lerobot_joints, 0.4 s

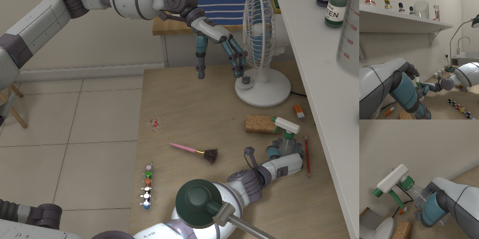R joints 124 16 -111 63 142 8 37, 1032 159 61, 16 93 -32, 98 -18 -3, 4, tips 21 42 151, 30 68 151, 6 65 152. L joints 135 66 -87 95 124 -40 -6, 828 255 291, 9 -56 -82, -82 43 -38, 106, tips 21 5 154, 30 -121 155, 6 -121 154. Torso joints 258. Camera 771 -617 1062, -6 67 -74, 100 0 -7
{"right_j1.pos": 123.7, "right_j2.pos": 15.7, "right_j3.pos": -111.3, "right_j4.pos": 63.2, "right_j5.pos": 142.0, "right_j6.pos": 7.5, "right_j7.pos": 36.6, "right_grip.pos": 3, "right_thumb_x.pos": 20.6, "right_thumb_y.pos": 42.4, "right_thumb_z.pos": 150.6, "right_index_x.pos": 30.2, "right_index_y.pos": 68.0, "right_index_z.pos": 151.0, "right_middle_x.pos": 5.8, "right_middle_y.pos": 64.6, "right_middle_z.pos": 152.4, "left_j1.pos": 134.9, "left_j2.pos": 65.6, "left_j3.pos": -87.4, "left_j4.pos": 95.4, "left_j5.pos": 124.5, "left_j6.pos": -40.3, "left_j7.pos": -5.8, "left_grip.pos": 89, "left_thumb_x.pos": 21.5, "left_thumb_y.pos": 5.2, "left_thumb_z.pos": 153.5, "left_index_x.pos": 30.0, "left_index_y.pos": -120.8, "left_index_z.pos": 154.6, "left_middle_x.pos": 6.0, "left_middle_y.pos": -121.0, "left_middle_z.pos": 154.3, "t1.pos": 258.2}

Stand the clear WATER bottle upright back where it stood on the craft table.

{"right_j1.pos": 123.6, "right_j2.pos": 15.7, "right_j3.pos": -111.3, "right_j4.pos": 63.1, "right_j5.pos": 142.0, "right_j6.pos": 7.5, "right_j7.pos": 36.6, "right_grip.pos": 5, "right_thumb_x.pos": 20.6, "right_thumb_y.pos": 41.4, "right_thumb_z.pos": 150.6, "right_index_x.pos": 30.2, "right_index_y.pos": 69.0, "right_index_z.pos": 151.0, "right_middle_x.pos": 5.7, "right_middle_y.pos": 65.7, "right_middle_z.pos": 152.4, "left_j1.pos": 134.9, "left_j2.pos": 65.6, "left_j3.pos": -87.4, "left_j4.pos": 95.4, "left_j5.pos": 124.5, "left_j6.pos": -40.3, "left_j7.pos": -5.8, "left_grip.pos": 89, "left_thumb_x.pos": 20.9, "left_thumb_y.pos": 4.4, "left_thumb_z.pos": 152.8, "left_index_x.pos": 30.1, "left_index_y.pos": -120.7, "left_index_z.pos": 154.6, "left_middle_x.pos": 6.1, "left_middle_y.pos": -121.1, "left_middle_z.pos": 154.2, "t1.pos": 258.2}
